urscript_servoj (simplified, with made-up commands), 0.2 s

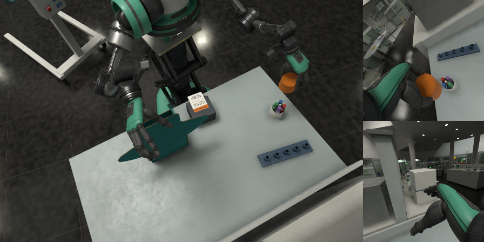R joints 42 51 3 109 32 -72 67, 582 -415 483, 75 26 -61, 57 -73 39, 96, tips 15 -12 123, 21 106 124, 4 106 125, -13 107 122, -28 104 102. L joints 47 19 -21 94 16 -96 27, 596 201 227, -1 0 -100, -99 -13 1, 66, tips 14 -9 125, 23 -91 128, 6 -89 126, -10 -43 56, -22 -42 51. Torso joints 324. Base. Camera 848 -475 1099, -40 20 -89, 60 80 -9
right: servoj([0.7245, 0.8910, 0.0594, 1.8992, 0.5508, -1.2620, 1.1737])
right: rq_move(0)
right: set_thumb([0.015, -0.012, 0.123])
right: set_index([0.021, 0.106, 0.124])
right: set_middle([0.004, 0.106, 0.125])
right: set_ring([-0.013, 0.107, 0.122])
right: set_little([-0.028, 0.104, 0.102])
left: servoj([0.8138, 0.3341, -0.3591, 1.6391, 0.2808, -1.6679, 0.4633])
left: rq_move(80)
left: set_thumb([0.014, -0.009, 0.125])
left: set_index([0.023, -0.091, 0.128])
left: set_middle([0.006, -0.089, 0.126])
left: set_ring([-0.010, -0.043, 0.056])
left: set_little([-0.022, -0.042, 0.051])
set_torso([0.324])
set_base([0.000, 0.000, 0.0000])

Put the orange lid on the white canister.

right: servoj([0.7227, 0.8915, 0.0621, 1.8976, 0.5525, -1.2600, 1.1723])
left: servoj([0.8158, 0.3326, -0.3614, 1.6383, 0.2789, -1.6692, 0.4641])
left: rq_move(119)
left: set_thumb([0.016, -0.039, 0.120])
left: set_index([0.022, -0.087, 0.128])
left: set_middle([0.006, -0.069, 0.122])
left: set_ring([-0.011, -0.043, 0.056])
left: set_little([-0.021, -0.041, 0.052])
set_base([-0.003, 0.002, 0.0728])
